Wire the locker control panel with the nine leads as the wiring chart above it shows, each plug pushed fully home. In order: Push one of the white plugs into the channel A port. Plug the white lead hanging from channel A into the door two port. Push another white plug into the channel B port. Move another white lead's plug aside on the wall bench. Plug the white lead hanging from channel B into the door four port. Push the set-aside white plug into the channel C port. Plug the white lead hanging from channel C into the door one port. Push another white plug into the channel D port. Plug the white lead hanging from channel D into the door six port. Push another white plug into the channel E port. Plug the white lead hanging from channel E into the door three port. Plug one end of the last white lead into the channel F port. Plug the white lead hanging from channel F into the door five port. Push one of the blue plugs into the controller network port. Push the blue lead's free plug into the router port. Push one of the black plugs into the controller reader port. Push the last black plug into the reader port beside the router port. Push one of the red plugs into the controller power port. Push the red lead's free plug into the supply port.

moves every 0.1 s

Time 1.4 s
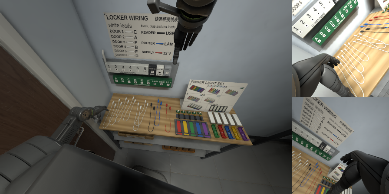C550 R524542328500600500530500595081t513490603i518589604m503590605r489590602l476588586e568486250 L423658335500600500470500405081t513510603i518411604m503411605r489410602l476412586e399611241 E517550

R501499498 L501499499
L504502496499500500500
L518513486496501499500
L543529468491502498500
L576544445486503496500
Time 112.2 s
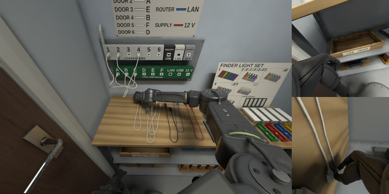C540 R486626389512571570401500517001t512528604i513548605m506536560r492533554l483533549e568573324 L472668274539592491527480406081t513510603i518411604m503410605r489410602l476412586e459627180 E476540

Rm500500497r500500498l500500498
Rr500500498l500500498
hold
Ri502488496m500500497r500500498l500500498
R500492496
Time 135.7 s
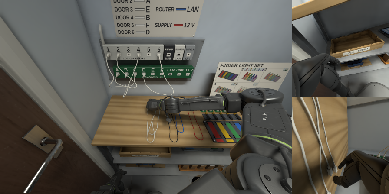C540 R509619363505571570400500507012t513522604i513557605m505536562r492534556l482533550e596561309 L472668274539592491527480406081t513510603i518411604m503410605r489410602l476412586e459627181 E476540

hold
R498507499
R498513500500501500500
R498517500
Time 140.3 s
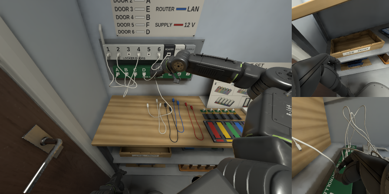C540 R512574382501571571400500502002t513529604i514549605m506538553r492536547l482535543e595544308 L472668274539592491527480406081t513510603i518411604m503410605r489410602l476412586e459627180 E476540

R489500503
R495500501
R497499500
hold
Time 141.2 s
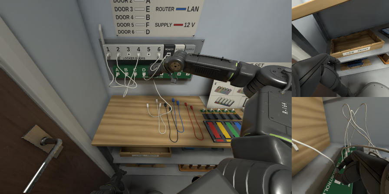C540 R509574383501571571400500502002t513529604i514549605m506538553r491536547l482535543e592543310 L472668274539592491527480406081t513510603i518411604m503410605r489410602l476412586e459627180 E476540

hold
hold
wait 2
R499499501
R498499504
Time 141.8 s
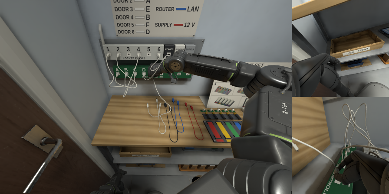C540 R509574383501571571400500502002t513529604i514549605m506538553r491536547l482535543e592543310 L472668274539592491527480406081t513510603i518411604m503410605r489410602l476412586e459627180 E476540

R498499507
R499499507501500500500
R500500505508500500500
R500501502516501499500
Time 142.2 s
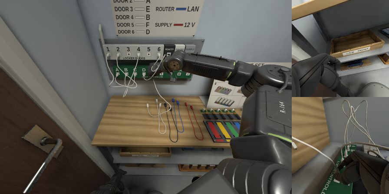C540 R509574386501569572400500502002t513529604i514549605m506538553r491536547l482535543e591543311 L472668274539592491527480406081t513510603i518411604m503410605r489410602l476412586e459627180 E476540

R500502500522501499500
R499501498525500500500
R499502498526500500500
R499502498526499500500
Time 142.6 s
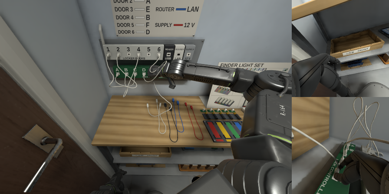C540 R509574387502549587400500503002t514529604i514549605m506538553r491536547l482535543e594548310 L472668274539592491527480406081t513510603i518411604m503410605r489410602l476412586e459627181 E476540

R499502499526500500500
R499501498525499499500
R499500499519500499500
R500499499
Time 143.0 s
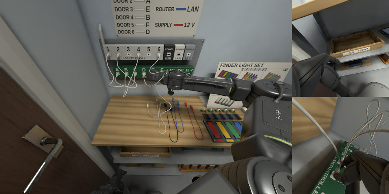C540 R509575387502525597400500502002t514529604i514549605m506538553r491536547l482535543e596554309 L472668274539592491527480406081t513510603i518411604m503410605r489410602l476412586e459627181 E476540

R499499499505500500500
hold
hold
hold
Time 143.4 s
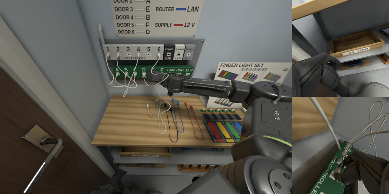C540 R509574386502521598400500502001t514529604i514548605m506538553r491536547l482535543e596555309 L472668274539592491527480406081t513510603i518411604m503410605r489410602l476412586e459627181 E476540

hold
hold
hold
hold
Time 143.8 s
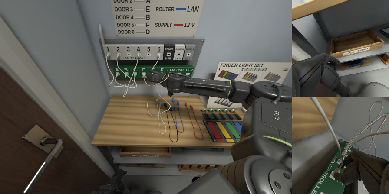C540 R509574387502521598400500502001t514529604i514548605m506538553r491536547l482535543e596555309 L472668274539592491527480406081t513510603i518411604m503410605r489410602l476412586e459627181 E476540

hold
R500499500t501516494i502483493m500500501l500499501
R501499500t502525488i504474486
R501500502t503528486i505472484
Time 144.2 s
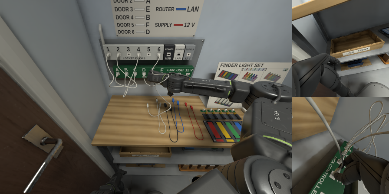C540 R509574387502521598400500502000t514530604i514547605m506538553r491536547l482535543e596555309 L472668274539592491527480406081t513510603i518411604m503410605r489410602l476412586e459627181 E476540

R501500504t503528486
R501501506m500500499l500501499
R502501507
R503502509
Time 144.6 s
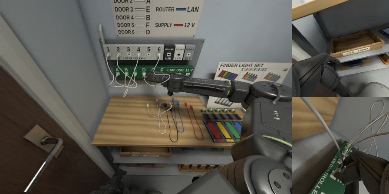C540 R509575388502521598400500502000t514532603i514546605m506538553r491536547l481535543e596555309 L472668274539592491527480406081t513510603i518411604m503410605r489410602l476412586e459627181 E476540

R503502510
R503502510
R503502510
R503501509
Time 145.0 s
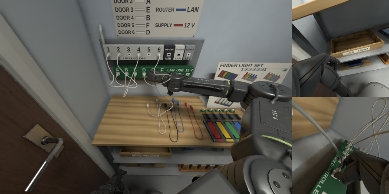C540 R510575390501520598400500502000t514531603i514547605m506538553r491536547l481535543e596556310 L472668274539592492527480406081t513510603i518411604m503410605r489410602l476412586e459627181 E476540

R502501509
hold
hold
hold
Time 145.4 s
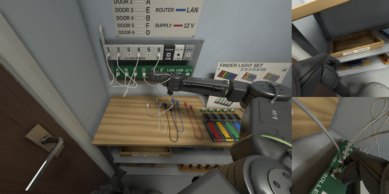C540 R509575390502520598400500502000t513531603i514547605m506538553r491536547l481535543e595556311 L472668275539592492527480406081t513510603i518411604m503410605r489410602l476412586e459628182 E476540

hold
hold
hold
hold
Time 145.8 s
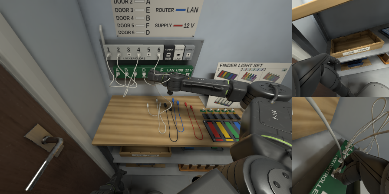C540 R509575390502520598400500502000t513530604i514547605m506538553r491536547l481535543e595556311 L472668275539592492527480406081t513510603i518411604m503410605r489410602l476412586e459628182 E476540

hold
hold
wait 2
R501501506t503525488i505476487
R501501504t501511496i502489496
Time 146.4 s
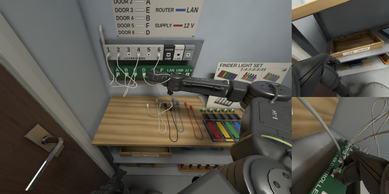C540 R509575390502520598400500502001t513529604i514547605m506538553r491536547l481535543e595556311 L472668275539592492527480406081t513510603i518411604m503410605r489410602l476412586e459628182 E476540

R500500502t500499500i500501500
R500500500
R500500499t500499500i499502500
R499498495t500498500
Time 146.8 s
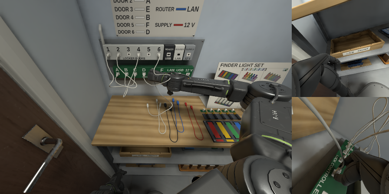C540 R509575389502521598400500502004t513527604i514549605m506538553r491536547l481535543e595556309 L472668274539592491527480406081t513510603i518411604m503410605r489410602l476412586e459627180 E476540

R501489486t500496500i499504500m500500501
R505480477t500495500i500506500m500500502r500500503l500500502
R520479470i500506500m500499506r500498505l500499503
R537485468m500499504r501497504l501498505
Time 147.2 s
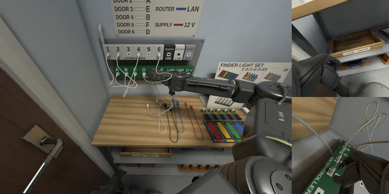C540 R511571384502521598400500502011t513522604i513555605m506537555r491536550l481535544e599554306 L472668274539592491527480406081t513510603i518411604m503410605r489410602l476412586e459627180 E476540

R551493469m500498504r500498504l501499503
R557500470499500500500m500499503r500500503l501498503
R554511474496499500500m500499503l501499503
R548522478492499500500r500500502
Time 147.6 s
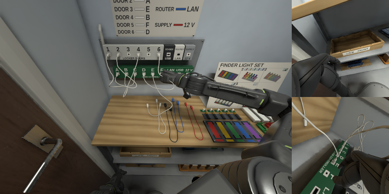C540 R528570374502522598400500502012t513522604i513557605m506535560r491534554l482533549e611557290 L472668274539592491527480406081t513510603i518411604m503410605r489410602l476412586e458627181 E476540

R539537485486498499500m500500502
R533548489482497499500m500501501
R528555493479496499500e505500484
R525558495479497500500m500501501
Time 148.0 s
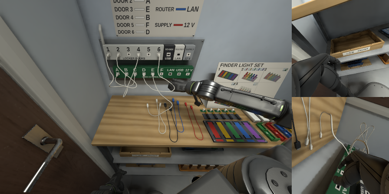C540 R540585370499538592400501499012t513521604i513557605m506536561r491534555l482533550e616558280 L472668274539592491527480406081t513510603i518411604m503410605r489410602l476412586e458627181 E476540

R524559495478497500500
R523560495478497499500
R519557496477497499500
R509552497478496499500
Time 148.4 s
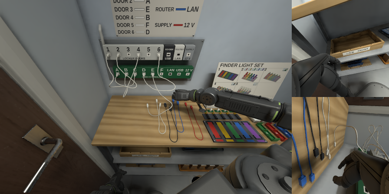C540 R547605369497560580400501495013t513521604i513557605m506536562r491534555l482533550e615558280 L472668274539592491527480406081t513510603i518411604m503410605r489410602l476412586e458627181 E476540

R487541498484497500500
R464530499
R446518501496499500500
R436509501
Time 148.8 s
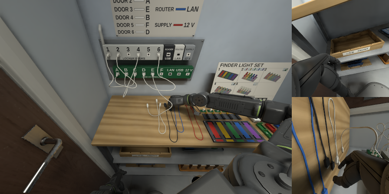C540 R540617368495570571400500492013t513521604i513557605m506536562r491534555l482533550e611559289 L472668274539592491527480406081t513510603i518411604m503410605r489410602l476412586e458627181 E476540

R432503502
R431502502
R432501502e465510541
R435501502
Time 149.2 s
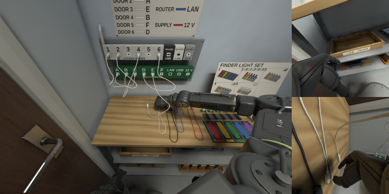C540 R518619370495571570400500492013t513521604i513557605m506536562r491534555l482533550e601563303 L472668274539592491527480406081t513510603i518411604m503410605r489410602l476412586e458627181 E476540

R446499501
R459500500
R474499499
R486499499
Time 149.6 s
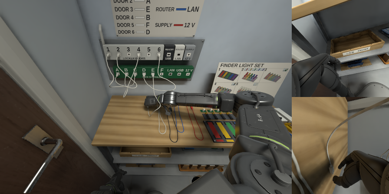C540 R503619370495571570400500492013t513521604i513557605m506536562r491534555l482533550e593566311 L472668274539592491527480406081t513510603i518411604m503410605r489410602l476412586e459627180 E476540

R493499499
hold
hold
hold
hold
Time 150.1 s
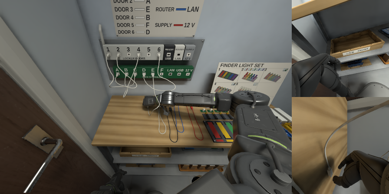C540 R502619370494571571400500492013t513521604i513557605m506536562r491534555l482533550e591567312 L472668274539592491527480406081t513510603i518411604m503410605r489410602l476412586e459627180 E476540

R499506500500501500500
R498513501500502500500
R498517501
R499515501
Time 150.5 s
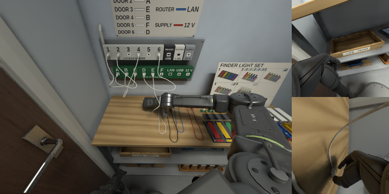C540 R501624371496571570400500494013t513521604i513557605m506536562r491534555l482533550e590569312 L472668274539592491527480406081t513510603i518411604m503410605r489410602l476412586e459627180 E476540

R500509500
hold
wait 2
Rt500501500i500498500
Rt500503500i500496500
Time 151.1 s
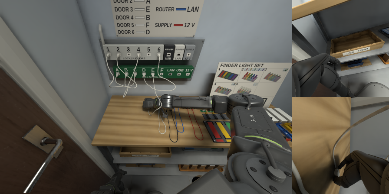C540 R501625371496571571400500494012t513522604i513556605m506536562r491534555l482533550e590570313 L472668274539592491527480406081t513510603i518411604m503410605r489410602l476412586e459627180 E476540

hold
Rt500503500i500496500
Rt500503500i500496500
Ri500496500
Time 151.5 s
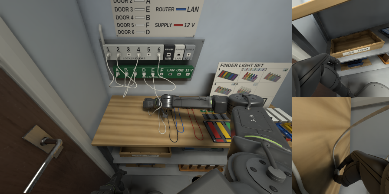C540 R501625371496571571400500494006t513526604i513551605m506536562r491534555l482533550e590570313 L472668274539592491527480406081t513510603i518411604m503410605r489410602l476412586e459627180 E476540

Rt499503500i500496500
Ri500496500
Rt500503500i501495500
Ri501496499
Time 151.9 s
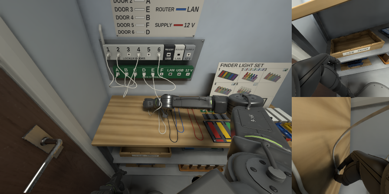C540 R501625371496571571400500494003t513527604i513548606m506536562r491534555l482533550e590570313 L472668274539592491527480406081t513510603i518411604m503410605r489410602l476412586e459627180 E476540

Rt501507498i501493497m500500498r500500498l500500498
Rt501509497i501491496m500500497
Rr500500497
Rt501511497i502490497m500500497l501500498
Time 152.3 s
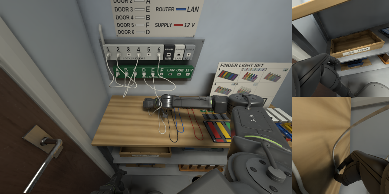C540 R501625371496571571400500494002t513527604i513547605m506536559r492534553l482533548e590570313 L472668274539592491527480406081t513510603i518411604m503410605r489410602l476412586e459627180 E476540

Rm500500497r500500498
Rr500500498l501501498
R499500499m500500497r500500498l500500498
hold
Ri501489496m500500497r500500498l500500498
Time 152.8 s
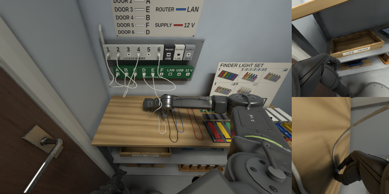C540 R501625371496571571400500494002t513528604i514548606m506537555r492534550l482533545e590570313 L472668274539592491527480406081t513510603i518411604m503410605r489410602l476412586e459627181 E476540

R501492498
R503479496
R515470497500501500500t502510497i502490496m500501499r500501499l500501499
R534472500500502500500
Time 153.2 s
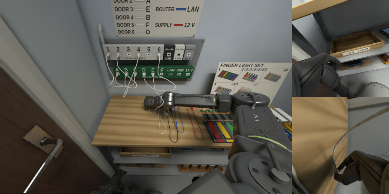C540 R504619370496571571400500494002t513528604i514547605m506537553r492534549l482534544e592567311 L472668274539592491527480406081t513510603i518411604m503410605r489410602l476412586e459627180 E476540

R551478505500503500500
R562484509500504500500
R566487511500504500500r500501499l500501499
R567488511500504500500
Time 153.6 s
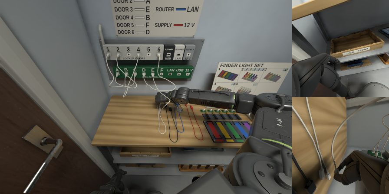C540 R523614373499571571400500498002t513528604i514547605m506537553r492535548l482535543e602562302 L472668274539592491527480406081t513510603i518411604m503410605r489410602l476412586e458627180 E476540

R562481510500503500500
R554469508500503500500
R540454506
R523442502
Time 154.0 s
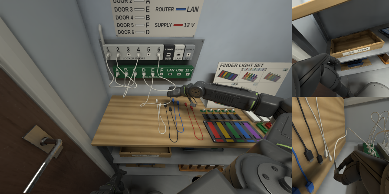C540 R540604376501571571400500501002t513528604i514547605m506537553r492535547l482535543e609559292 L472668274539592491527480406081t513510603i518411604m503410605r489410602l476412586e458627181 E476540

R510434499
R502431497
R500430497
R500430497
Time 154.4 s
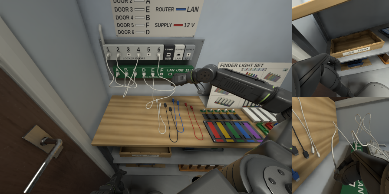C540 R542582376501571571400500501002t513528604i514547605m506538553r492535547l482535543e611556290 L472668274539592491527480406081t513510603i518411604m503410605r489410602l476412586e458627181 E476540

R500430497
R499429497
R499429497
R499429497
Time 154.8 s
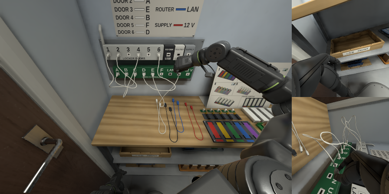C540 R542560375501571570400500501002t513528604i514547605m506538553r492535547l482535543e609554293 L472668274539592491527480406081t513510603i518411604m503410605r489410602l476412586e458627181 E476540

R495431497e485482518
R489433496
R475443497
R457461498
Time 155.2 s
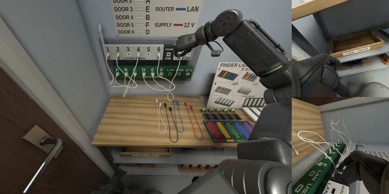C540 R537539375501571570400500501002t513528604i514547605m506538553r492535547l482535543e603548300 L472668274539592491527480406081t513510603i518411604m503410605r489410602l476412586e458627181 E476540

R442479499
R433492499
R431498499
R430501499501500500500
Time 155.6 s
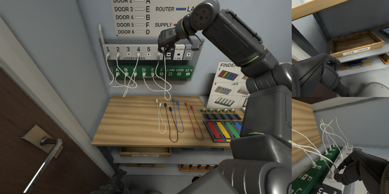C540 R517536375501571570400500502002t513528604i514547605m506538553r492535547l482535543e593542309 L472668274539592491527480406081t513510603i518411604m503410605r489410602l476412586e459627180 E476540

R430501499
R430501499e456485524
R430502499t502511497r499501499e454484521
R430502499
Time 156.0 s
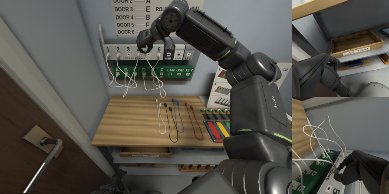C540 R495537376502571570400501502002t513528604i514547605m506538553r491536547l482535543e579537318 L472668274539592491527480406081t513510603i518411604m503410605r489410602l476412586e459627180 E476540

R433505503
R440510510
R454516516
R472518519
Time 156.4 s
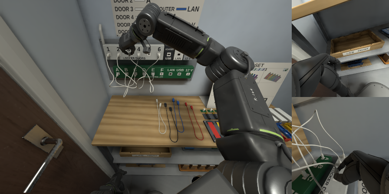C540 R476540380502571570400501502002t514528604i514547605m506538553r491536547l482535542e563534323 L472668274539592491527480406081t513510603i518411604m503410605r489410602l476412586e459627180 E476540

R487515517
R496510511
R499505506
hold
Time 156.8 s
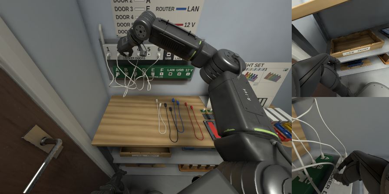C540 R474544384501571571400500501002t514528604i514547605m506538553r491536547l482535542e560536325 L472668274539592491527480406081t513510603i518411604m503410605r489410602l476412586e459627180 E476540

hold
hold
hold
hold
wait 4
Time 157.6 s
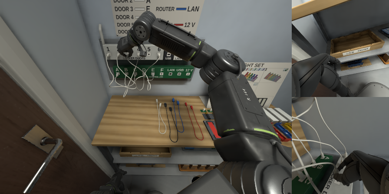C540 R474544384501571571400500501002t514528604i514547605m506538553r491536547l482535542e560537325 L472668274539592491527480406081t513510603i518411604m503410605r489410602l476412586e459627180 E476540

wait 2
R501499502
R501499505
R501499507
R500499507501500500500
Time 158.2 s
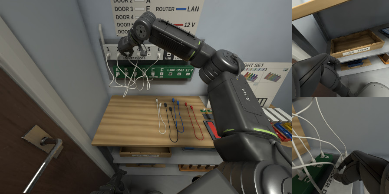C540 R475544386501571571400500501002t514528604i514547605m506538553r491536547l482535542e559537325 L472668274539592491527480406081t513510603i518411604m503410605r489410602l476412586e459627180 E476540

R500499505508500500500
R500500502516500500500
R500502500523501500500e515504498
R501503500525501500500i501491497
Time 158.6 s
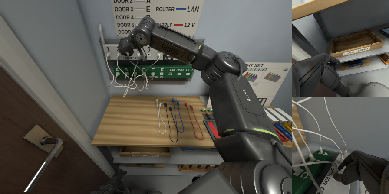C540 R475544387502558582400500502002t515528604i514547605m506538553r491536547l482535542e561538325 L472668274539592491527480406081t513510603i518411604m503410605r489410602l476412586e459627181 E476540

R500503500526500500500
R500503500526500500500
R500503499526500499500
R500503499525500499500
